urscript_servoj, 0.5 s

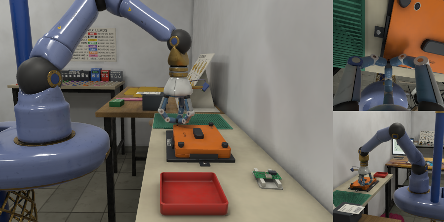R joints -68 39 -72 117 45 58 81, 444 81 840, 0 0 -100, -31 -95 0, 10, tips 0 -13 131, 11 6 131, -11 6 132. Torso joints 426. Base. Camera 398 -673 1047, 1 98 -22, 100 -1 1
servoj([-1.1801, 0.6793, -1.2555, 2.0478, 0.7818, 1.0090, 1.4122])
rq_move(237)
set_thumb([0.000, -0.013, 0.131])
set_index([0.011, 0.006, 0.131])
set_middle([-0.011, 0.006, 0.132])
set_torso([0.426])
set_base([0.000, 0.000, 0.0000])

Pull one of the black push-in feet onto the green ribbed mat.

servoj([-1.2036, 0.6624, -1.2832, 2.0393, 0.7567, 1.0317, 1.4339])
rq_move(255)
set_thumb([0.000, -0.004, 0.125])
set_index([-0.001, 0.000, 0.122])
set_middle([0.001, -0.003, 0.122])
